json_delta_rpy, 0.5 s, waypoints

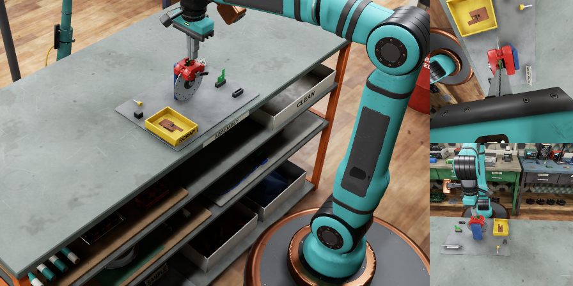R 587 83 169, 0 -1 -100, 100 6 0, 1. Camera -399 1029 1071, 51 -54 -67, -70 -71 4

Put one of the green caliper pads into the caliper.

{"arm": {"position": {"x": -0.3, "y": -0.5, "z": -1.8}, "rotation": {"roll": 0.0, "pitch": -0.1, "yaw": 0.0}, "grip": 0.00}}
